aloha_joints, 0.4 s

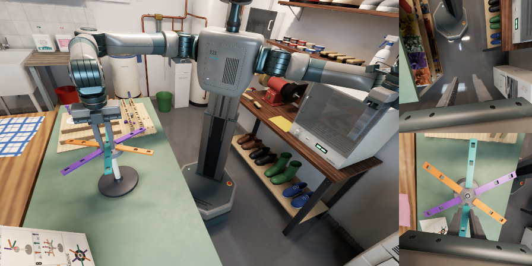R joints 94 39 -93 88 93 -90 7, 674 -245 1141, 0 0 -100, -68 73 0, 21. L joints 104 93 -77 119 -77 115 -106, 362 553 1272, -1 0 -100, -70 71 1, 44. Torso joints 863. Base. Camera 1021 192 1595, -76 -23 -60, -36 93 10
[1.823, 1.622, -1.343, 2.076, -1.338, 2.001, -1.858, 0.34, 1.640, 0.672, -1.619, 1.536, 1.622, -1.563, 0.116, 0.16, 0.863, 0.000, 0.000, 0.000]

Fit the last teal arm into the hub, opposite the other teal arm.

[1.824, 1.623, -1.343, 2.076, -1.338, 2.001, -1.858, 0.34, 1.611, 0.677, -1.619, 1.542, 1.607, -1.541, 0.074, 0.10, 0.863, 0.000, 0.000, 0.000]
